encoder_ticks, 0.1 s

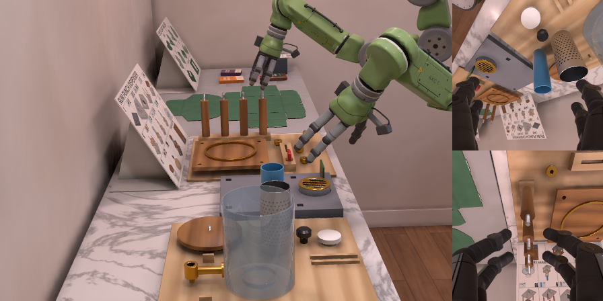R joints 33 -15 79 60 56 -129 -62, 511 -426 205, 38 -6 -92, 17 98 1, 42, tips 18 -29 147, 18 29 147, -18 29 147, -18 -29 147. L joints 29 -18 88 51 97 -147 -97, 512 272 242, 33 -47 -82, 82 57 0, 126, tips 18 74 146, 18 -74 147, -18 -74 147, -18 74 146. Torso joints 816. Base. Camera 914 1474 697, -14 -93 -35, -99 17 -4
2418,1877,2948,2727,2680,578,1339,42,18,-29,147,18,29,147,-18,29,147,-18,-29,147,2378,1844,3054,2628,3155,376,941,126,18,74,146,18,-74,147,-18,-74,147,-18,74,146,816,0,0,2048

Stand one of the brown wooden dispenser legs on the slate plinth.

2418,1865,2949,2723,2664,603,1321,43,18,-29,147,18,29,147,-18,30,147,-18,-29,147,2378,1841,3045,2635,3147,385,930,126,18,73,147,18,-74,147,-18,-74,147,-18,74,146,821,0,0,2048
